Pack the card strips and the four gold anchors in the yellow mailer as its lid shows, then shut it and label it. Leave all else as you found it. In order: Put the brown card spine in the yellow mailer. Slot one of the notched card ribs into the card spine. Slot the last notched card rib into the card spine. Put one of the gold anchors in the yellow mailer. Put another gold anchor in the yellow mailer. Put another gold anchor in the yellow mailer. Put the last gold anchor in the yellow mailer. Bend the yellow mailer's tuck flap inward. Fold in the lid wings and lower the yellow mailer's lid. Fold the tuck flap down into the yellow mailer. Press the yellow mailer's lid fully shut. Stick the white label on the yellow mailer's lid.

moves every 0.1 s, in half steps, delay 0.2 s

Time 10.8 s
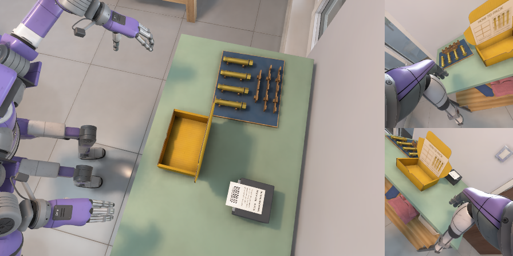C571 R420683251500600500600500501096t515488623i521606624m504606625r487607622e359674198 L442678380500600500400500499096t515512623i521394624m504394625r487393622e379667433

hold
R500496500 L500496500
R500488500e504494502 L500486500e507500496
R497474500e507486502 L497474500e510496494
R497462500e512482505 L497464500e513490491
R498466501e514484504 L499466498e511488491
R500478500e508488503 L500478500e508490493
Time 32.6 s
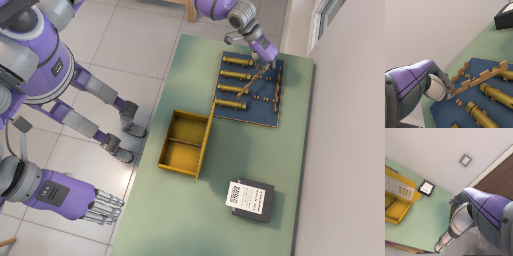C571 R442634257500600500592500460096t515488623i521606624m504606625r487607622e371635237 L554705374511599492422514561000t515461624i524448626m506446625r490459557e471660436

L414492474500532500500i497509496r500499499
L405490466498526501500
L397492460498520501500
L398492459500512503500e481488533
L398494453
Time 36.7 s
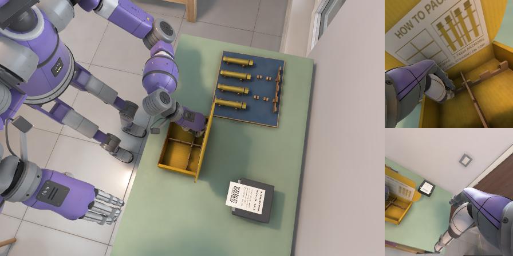C571 R442634257500600500592500460096t515488623i521606624m504606625r487607622e371635237 L494721318507600497402508517000t514461624i524448625m506446625r490457556e462687398

L500502500t500501500i500499500m500499500
Lt500501500i500499500m500499500
Lt500502500i500498500m500498500
Lt500502500i500498500m500498500
L498498501t500504500i500494500m500496500r500501502
L498484501i500494500r500501505
L496468501t501502500r500502506
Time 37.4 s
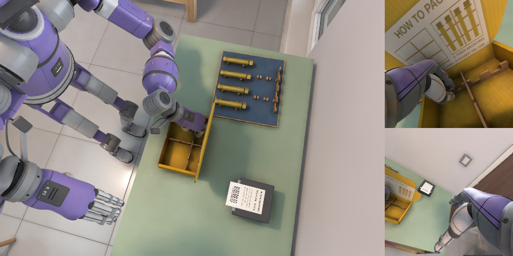C571 R442634257500600500592500460096t515488623i521606624m504606625r487607622e371635237 L494721318507600497402508517005t514464624i524445626m506443625r490457556e461687398

L487454506r500502506
L479448513r500501505
L475444517e513488502
L475446517r500500502e514486501
L482464510
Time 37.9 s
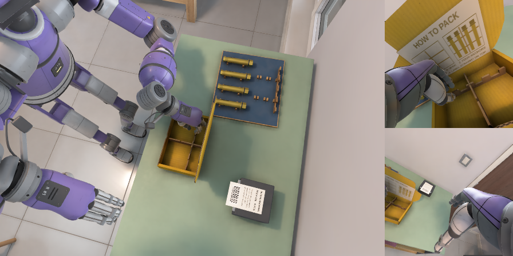C571 R442634257500600500592500460096t515488623i521606624m504606625r487607622e371635237 L491711320508600497402508517012t515467624i524440626m506440625r490460564e463686398

hold
Lm500499501
hold
hold
L505498533t500502500i500498500m500498500
L511496567t500508500i500492500m500492500
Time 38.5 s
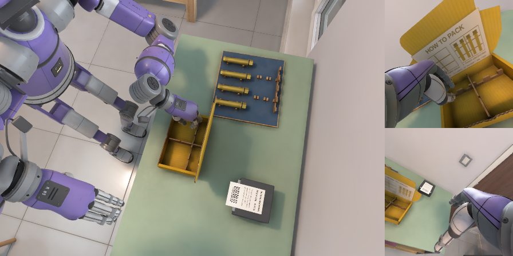C571 R442634257500600500592500460096t515488623i521606624m504606625r487607622e371635237 L488705321507600497402508517012t515467624i524440626m506440626r490460566e465684398

L514496596t500508500
L517496605500502500500e496486609
L522496611502502499500e493474620
L532496607e487466617
L548496596e484460604
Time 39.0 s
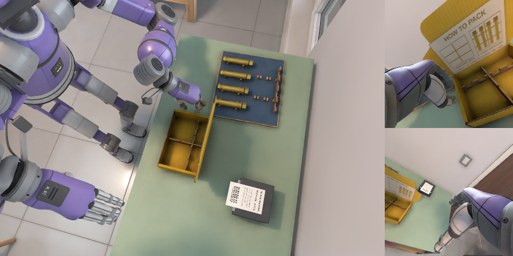C571 R442634257500600500592500460096t515488623i521606624m504606625r487607622e371635237 L490704338508600497402508517027t515474624i524432626m506432626r490460566e464683416

L569498586502502499500e485456590
L587500570e492458565
L598502552e500466540
L603502540
L608502536
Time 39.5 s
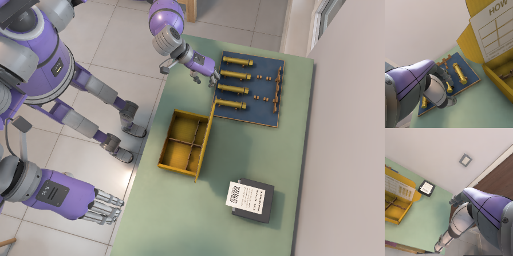C571 R442634257500600500592500460096t515488623i521606624m504606625r487607622e371635237 L505704362509600498402509519028t515475624i524432626m506431626r490460566e461673441

L607506532
L610506526500502497500
L611508518
L610510511
L613514505
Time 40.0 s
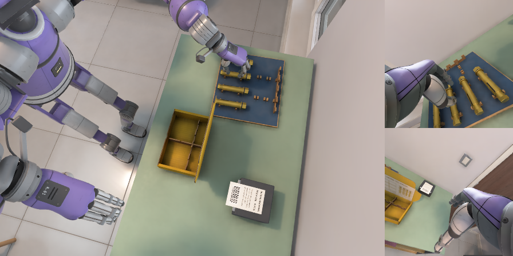C571 R442634257500600500592500460096t515488623i521606624m504606625r487607622e371635237 L533704371509600498402509519028t515475624i524432626m506431626r490460566e464668441

L609516501
L611516499500500497500
L608514496
L590512497
L567510495
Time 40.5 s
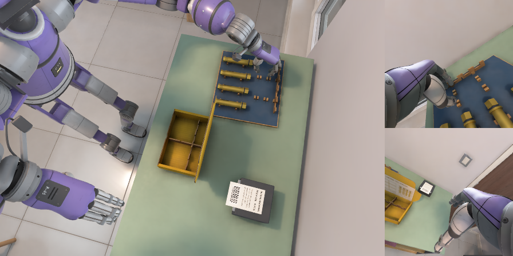C571 R442634257500600500592500460096t515488623i521606624m504606625r487607622e371635237 L562708373509600497402509520029t515475624i524432626m506431626r490460566e473666424

L536506495
hold
L502502499
hold
hold
